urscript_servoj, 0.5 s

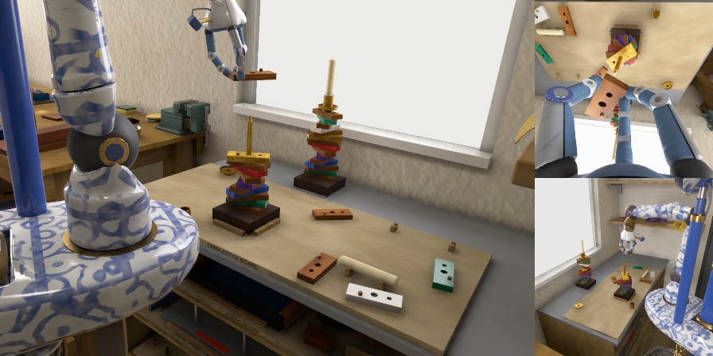R joints -7 -11 21 106 -3 75 -56, 366 150 383, 21 -4 -98, 10 100 -2, 25, tips 0 -43 148, 7 6 147, -7 5 147. Torso joints 577. Base. Camera -49 -721 499, 48 80 -36, 87 -49 5
servoj([-0.1252, -0.1988, 0.3607, 1.8526, -0.0602, 1.3077, -0.9803])
rq_move(211)
set_thumb([0.000, -0.043, 0.148])
set_index([0.007, 0.006, 0.147])
set_middle([-0.007, 0.005, 0.147])
set_torso([0.577])
set_base([0.000, 0.000, 0.0000])

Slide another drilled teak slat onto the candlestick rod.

servoj([-0.1354, -0.1646, 0.3824, 2.0167, -0.0864, 1.1355, -0.9293])
rq_move(237)
set_thumb([0.000, -0.022, 0.144])
set_index([0.000, -0.008, 0.140])
set_middle([-0.001, -0.009, 0.140])
set_base([0.000, 0.000, -0.0003])
